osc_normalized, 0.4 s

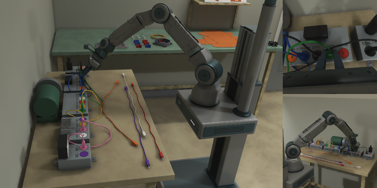R 675 -328 876, 63 -2 -77, -3 -100 0, 19. Base. Camera 715 1209 1580, -22 -85 -48, -97 22 5

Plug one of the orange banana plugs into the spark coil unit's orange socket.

[-0.123, 0.007, 0.185, -0.158, 0.261, 0.170, 0.66, 0.000, 0.000, 0.000]
